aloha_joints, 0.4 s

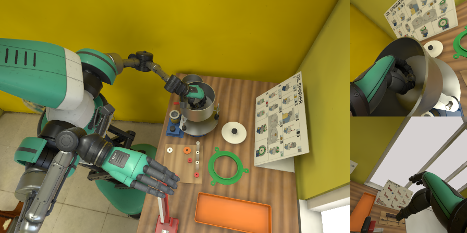R joints 133 63 -80 124 -113 92 -116, 453 -218 571, 49 -9 -87, 85 -15 50, 96, tips 15 -12 123, 21 106 124, 4 106 125, -13 107 122, -28 104 102. L joints 35 48 -31 123 26 -102 64, 477 251 193, -1 2 -100, -90 -44 0, 17, tips 16 -30 124, 24 -62 125, 6 -61 125, -10 -42 56, -22 -42 51. Torso joints 290. Base. Camera 574 -343 1129, -18 47 -86, 97 22 -8
[0.617, 0.845, -0.538, 2.154, 0.456, -1.776, 1.111, 0.18, 0.016, -0.030, 0.124, 0.024, -0.062, 0.125, 0.006, -0.061, 0.125, -0.010, -0.042, 0.056, -0.022, -0.042, 0.051, 2.325, 1.103, -1.393, 2.156, -1.977, 1.614, -2.025, 1.00, 0.015, -0.012, 0.123, 0.021, 0.106, 0.124, 0.004, 0.106, 0.125, -0.013, 0.107, 0.122, -0.028, 0.104, 0.102, 0.290, 0.000, 0.000, 0.000]

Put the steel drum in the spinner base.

[0.524, 0.852, -0.572, 2.125, 0.381, -1.667, 1.144, 0.03, 0.017, -0.047, 0.119, 0.023, -0.054, 0.123, 0.006, -0.054, 0.122, -0.011, -0.042, 0.056, -0.021, -0.042, 0.051, 2.325, 1.105, -1.393, 2.157, -1.977, 1.614, -2.025, 1.00, 0.015, -0.012, 0.123, 0.021, 0.106, 0.124, 0.004, 0.106, 0.125, -0.013, 0.107, 0.122, -0.028, 0.104, 0.102, 0.290, 0.000, 0.000, 0.000]
